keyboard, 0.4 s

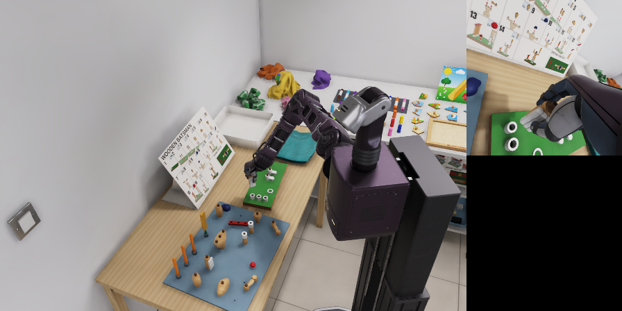R -13 1198 1291, 0 100 0, -50 0 87, 22, tips 12 23 104, 20 57 105, 6 58 105, -9 35 47, -18 35 43. Base. Camera 1335, -5 63 77, 100 8 0

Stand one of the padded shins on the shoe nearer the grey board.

> d19 r17 w33 q16 x15
